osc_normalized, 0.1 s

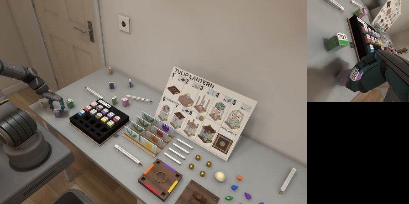R 299 217 846, -18 -11 -98, 54 -84 0, 25, tips 13 17 105, 17 55 106, 3 55 106. Base. Camera -56 -651 1627, 61 45 -65, 62 -78 5

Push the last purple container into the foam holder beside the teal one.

[-0.005, -0.002, 0.030, 0.000, 0.000, 0.000, 0.78, 0.006, 0.058, -0.012, 0.000, -0.031, -0.011, 0.006, -0.015, -0.005, 0.000, 0.000, 0.000]
